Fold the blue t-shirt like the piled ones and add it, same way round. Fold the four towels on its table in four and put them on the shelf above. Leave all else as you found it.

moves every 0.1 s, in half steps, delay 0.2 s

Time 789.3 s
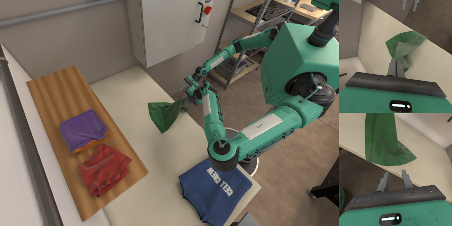C554 R537725467436549441424451542036e649671546 L531687417454580539569559458002e557628303

R518472460482516486500 L483442483496520481500
R514472458481516487500 L482442481496520481500
R512472455481514487500 L483442483494520482500
R510472453481514487500 L483440483494518482500
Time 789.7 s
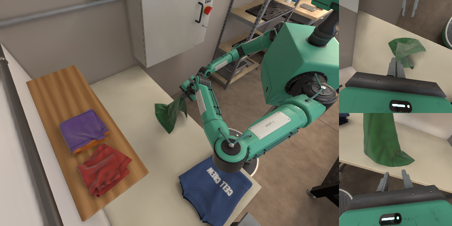C554 R541719459434549442425467557036e656680539 L526675414472587541569548446002e557616299

R510470453483516487500 L484440485496518481500
R511470450483516487500 L484440485496520481500
R510470449481516487500 L485440486496520481500
R507470448481516487500 L485440486496520481500
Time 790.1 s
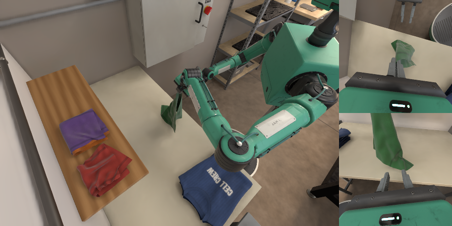C554 R544714449433548443430483569036e661690527 L522662410490591541567537435002e557609299

R506470451483514487500e503526456 L485442486495518484500e488476521
R505480469490508493500e501520457 L491464491497512490500e492482516
Re505514472 L499486498
hold
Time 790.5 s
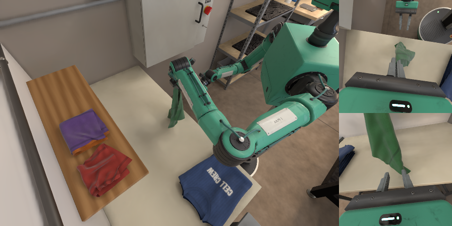C554 R545708438431547444436498577036e663696515 L518650407508592539561527426002e555605302

hold
hold
hold
hold
